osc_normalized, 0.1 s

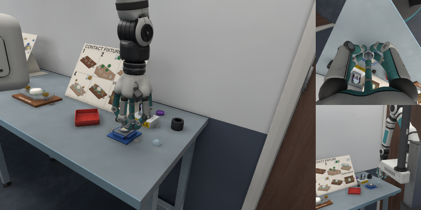R 426 34 108, 0 -1 -100, -6 100 -1, 25, tips 0 -20 146, 19 -6 146, 12 17 145, -12 16 145, -19 -6 145. Base. Camera 119 -357 370, 67 64 -38, 71 -69 8

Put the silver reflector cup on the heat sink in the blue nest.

[0.053, 0.133, 0.000, 0.008, 0.006, 0.014, 0.87, 0.000, 0.000, 0.000, 0.000, 0.000, 0.000, 0.000, 0.000, 0.000, 0.000, 0.000, 0.000, 0.000, 0.000, 0.000, 0.000, 0.000, 0.000]
